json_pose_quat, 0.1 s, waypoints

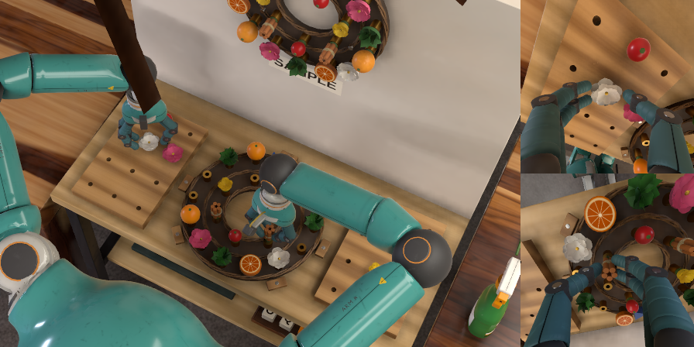R 429 -67 891, 0 5 -100, 17 98 5, 12, tips 0 -15 145, 12 14 146, -12 15 146. L 510 269 869, 0 0 -100, 50 -86 0, 44, tips 0 31 146, 12 -30 146, -12 -30 146. Base. Camera -286 -397 2428, 46 23 -86, 47 -88 2
{"right": {"position": [0.429, -0.067, 0.891], "rotation": [0.001, -0.085, -0.996, -0.024], "gripper": 0.012, "thumb": [0.000, -0.015, 0.145], "index": [0.012, 0.014, 0.146], "middle": [-0.012, 0.015, 0.146]}, "left": {"position": [0.510, 0.269, 0.869], "rotation": [0.001, -0.965, -0.261, -0.001], "gripper": 0.044, "thumb": [0.000, 0.031, 0.146], "index": [0.012, -0.030, 0.146], "middle": [-0.012, -0.030, 0.146]}, "base": [0.000, 0.000, 0.000]}

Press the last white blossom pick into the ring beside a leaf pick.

{"right": {"position": [0.428, -0.067, 0.879], "gripper": 0.000, "thumb": [0.000, 0.006, 0.135], "index": [0.012, -0.003, 0.139], "middle": [-0.012, 0.000, 0.140]}, "left": {"position": [0.510, 0.269, 0.864], "gripper": 0.043, "thumb": [0.000, 0.029, 0.146], "index": [0.012, -0.028, 0.147], "middle": [-0.012, -0.028, 0.147]}, "base": [0.000, 0.000, 0.001]}
